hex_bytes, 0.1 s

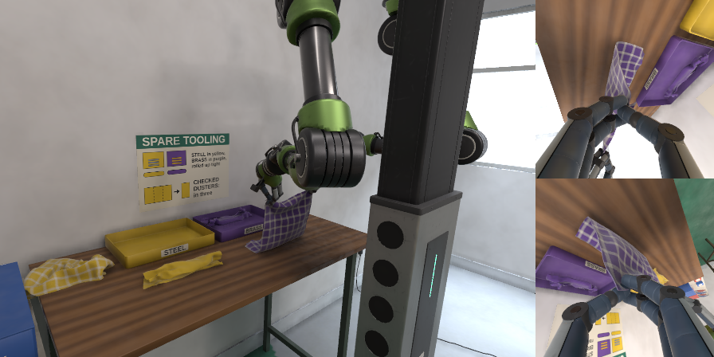R 169 282 1171, -59 80 -14, 8 -11 -99, 0, tips 0 -2 141, 12 4 144, -12 2 143. L 18 288 1038, 6 84 54, -76 -31 57, 0, tips 0 -1 141, 12 -5 147, -12 0 145. Base. Camera 1344, 1 21 98, 100 -4 0

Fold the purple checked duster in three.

75C7817D78317CB7D4FFF8008008008008008008008008007C68BF7D87B17F6828FFF800800800800800800800800800800800800
